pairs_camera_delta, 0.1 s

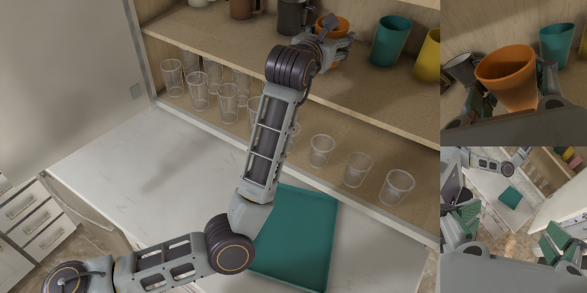R 22 504 179, 20 -27 94, 96 -14 -24, 112. L 257 -249 771, 56 -45 70, 82 40 -40, 68. Camera 1212, -5 -65 -76

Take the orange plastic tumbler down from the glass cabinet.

R: position x=+1 y=+0 z=+0 | L: position x=-1 y=+2 z=-2 rotation rx=+0.0 ry=+0.1 rz=+0.0 grip=-16
